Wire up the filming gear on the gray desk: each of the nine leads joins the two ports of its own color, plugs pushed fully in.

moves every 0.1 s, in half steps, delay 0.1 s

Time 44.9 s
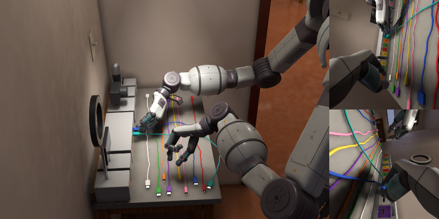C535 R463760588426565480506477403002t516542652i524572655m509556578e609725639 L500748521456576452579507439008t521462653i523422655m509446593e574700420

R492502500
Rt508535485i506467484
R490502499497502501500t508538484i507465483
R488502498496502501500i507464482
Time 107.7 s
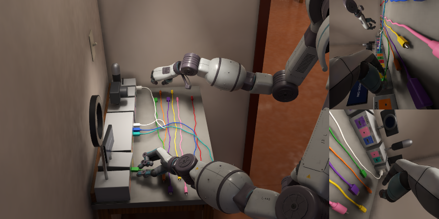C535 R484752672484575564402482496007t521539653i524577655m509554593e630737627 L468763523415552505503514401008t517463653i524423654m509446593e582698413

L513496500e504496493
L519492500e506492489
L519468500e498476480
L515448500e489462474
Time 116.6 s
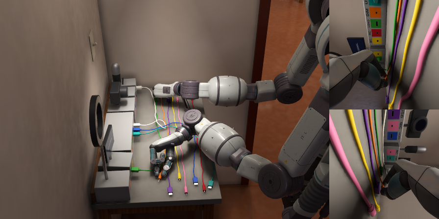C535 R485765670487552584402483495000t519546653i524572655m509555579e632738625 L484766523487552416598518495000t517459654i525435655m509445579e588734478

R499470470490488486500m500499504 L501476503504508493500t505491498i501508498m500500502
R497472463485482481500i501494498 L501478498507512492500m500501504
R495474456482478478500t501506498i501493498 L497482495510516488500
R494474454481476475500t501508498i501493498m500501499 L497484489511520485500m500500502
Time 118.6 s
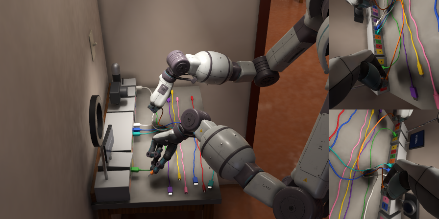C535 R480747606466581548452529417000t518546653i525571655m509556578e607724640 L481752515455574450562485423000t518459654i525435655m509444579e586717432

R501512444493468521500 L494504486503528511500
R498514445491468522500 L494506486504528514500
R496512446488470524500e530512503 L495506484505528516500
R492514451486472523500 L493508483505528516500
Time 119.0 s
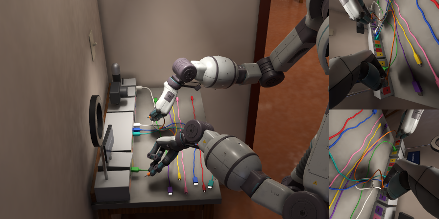C535 R479749593444576534469519407000t518546653i525571655m509556578e613726642 L479752513439570462545491411000t518459654i525435655m509444579e589710421

R490514453486472525500 L489508482507526517500
R487512456485474527500 L486508483509524518500
R487516456483474526500 L488508484509524518500
R485514455480476525500 L488508484509524518500
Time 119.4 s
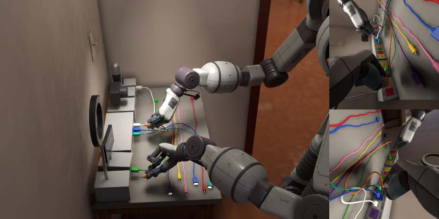C535 R476751581427567514486505401000t518546653i525571655m509556578e618727643 L476753510425563478528501404000t518459654i525435655m509444579e594704411

R483512459480478525500 L488506486511522518500
R486512466483482520500 L489508488510518514500
R488510477487488515500 L492506491507512511500
R493504489t502508498i501492498 L494502494t504488497i502512496
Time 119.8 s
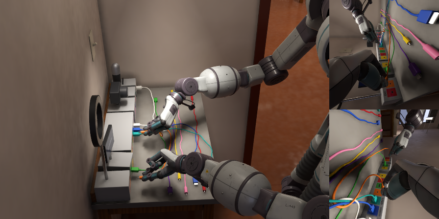C535 R472753572417555495501492400000t518546653i525571655m509556578e618726646 L473754508417555494513510401000t518459654i525435655m509444579e596699405

Rt502507498i501493498 L499502497t503491498i501509497
R501500498500498500500t502504499i500496498m500500501 L500500500500502500500i501508498m500501502
R500502500500498500500m500499503 Lt503491498m500501503
R500502500t502505499m500499504 Lm500501504
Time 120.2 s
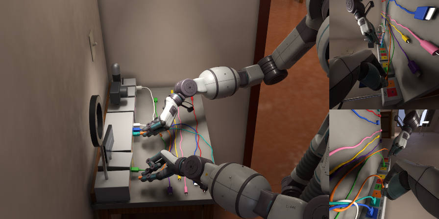C535 R472753571416553492503490401000t518545653i524571655m509556579e618726646 L473754508416554496511511401000t519459654i525435655m509445580e597699405

Ri501495499
hold
hold
R499518504499500504500t502506499m500500501 L499510502498502506500t503490497i502508497
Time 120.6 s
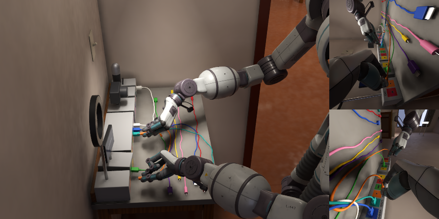C535 R472753571416553492503490401000t518545653i524571655m509555582e618726647 L473754508416554496511511401000t519460654i525435655m509446583e596698405

R496534507500502506500i501494498 L498522506499504510500t503489497
R492538506i501493498m500500499 L496528505t503488497i501508497m500500499
R489522503i501494498m500500499 L493522502i500506498
R489512501 L489514501
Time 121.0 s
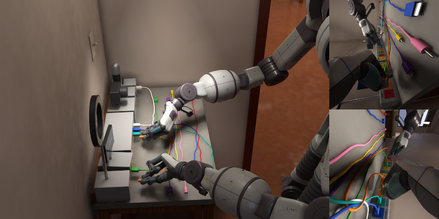C535 R470759572414550492503490401000t518545653i525571655m509555582e618726646 L472758508413550498509511401000t519459654i526440654m509445583e599702407

R492512500 L492512500i500499500m500499499
R492504500 L492504500t502490498i500501500m500499498
R492500500 L494502500t502489497i500503499m500499498
L496500501m500500498
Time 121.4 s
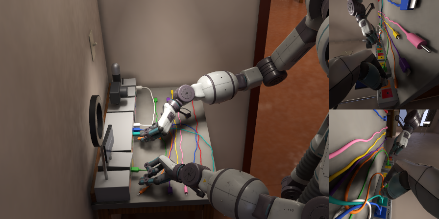C535 R468760572414551493503490401000t518545653i525571655m509555582e617726644 L470760508414550498509511401000t520455653i526440654m509445581e597703409

Li501504498m500500499
Lt503490497i501506498m500500501
Lt502494498i500502499m500499498
Rt501507498 Lt502497499i500501500m500500501
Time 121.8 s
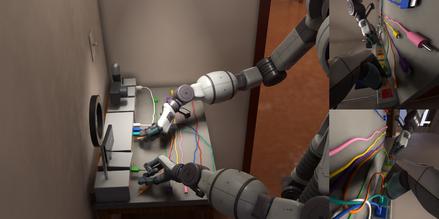C535 R468760572414551493503490401000t518545653i525571655m509555582e616726644 L470760508414550498509511401000t520453653i526438654m509444580e597703409

R498500499499500504500m500500499 Lt502498499i500499500m500501503
R497502501500500508500i501493498 Lm500501505
R496502501t502507498m500501498 Lt502496499m500501504
R494500500
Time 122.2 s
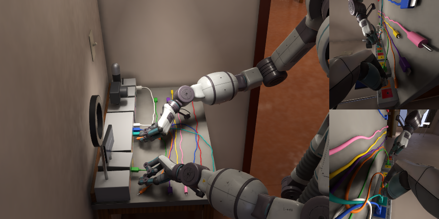C535 R467761572412548492503490401000t518546653i525571655m509555581e617727644 L470760508414550498509511401000t520455653i526440654m509445584e597703409

R494498498
R494500498
R492500498 L500500500i500497501
R492500498 Lt501496499
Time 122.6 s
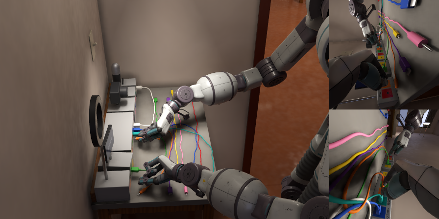C535 R466760572412547492503490401000t518546653i525572655m509556580e616727643 L470760508414550498509511401000t520455653i526440654m509446585e597703409

R494500498
R492500498t502507498i501491498
R490502499t501509497i501490497m500500499
R489502501t501510497i501489496
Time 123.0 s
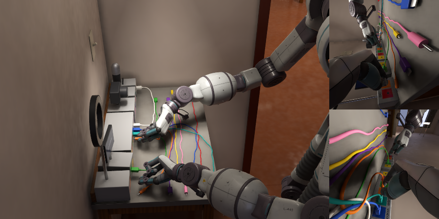C535 R465760571412547492503490401000t518546653i525571655m509556580e615726643 L470760508413550498509511401000t520455653i526438654m509446585e597703409

R489502501t502512496i502488495 Li500499500
R489500501t502513496i502487495
Ri502486496
Rt503513496
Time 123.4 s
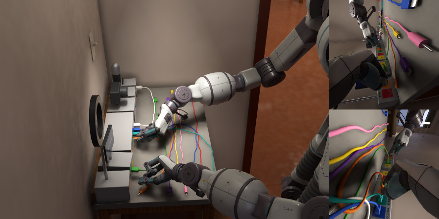C535 R464760571412547493503490401000t517547652i525571655m509556579e614726642 L470760508413550498509511401000t520455653i526439654m509446585e597703409

R496502501
hold
Lt501497499i500497501
Rt503510497i502490496
R499502502t501503499i501497499
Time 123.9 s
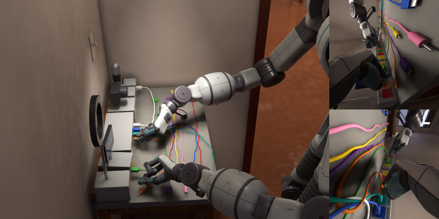C535 R464760571412547492503490401000t517548652i525569655m509556579e614726642 L470760508413550498509511401000t520455653i526439654m509446585e597703409

R502502501t500499500i500501500 Li500498500
R502502501e504504495
Rt501499500i499500500
Rt501498500i500501500
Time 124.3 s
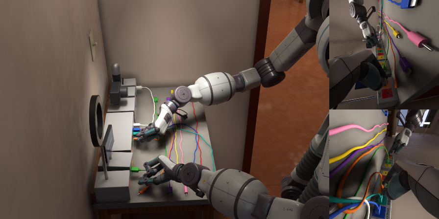C535 R464760571412547492503490401000t516547652i525571655m509556579e614726642 L470760508414550498509511401000t520455653i527439654m509446585e597703409

Rt501496500i500503499
Rt501495500i500504499
Rt501494501
Rt501494501i499501500
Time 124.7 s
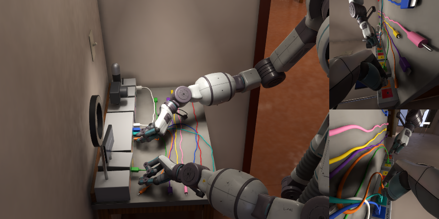C535 R464760571412547492503490401000t516546651i524574654m509556579e614727641 L470760508414550498509511401000t520455653i527439654m509446585e597703409

Rt502493502i500500501
R503500503501500498500
R507502504t502493502
R513504504499498496500 Lt501498499
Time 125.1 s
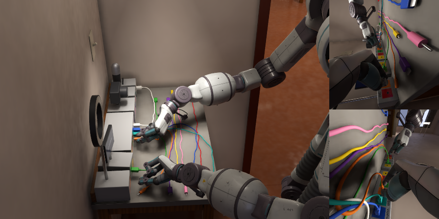C535 R464760571413548493503490401002t517544652i524576655m509556579e614727642 L470760508414550498509511401000t520455653i527439654m509446585e597703409

R519508506498498493500
R515506505500498494500t502494501
hold
Rt500496501
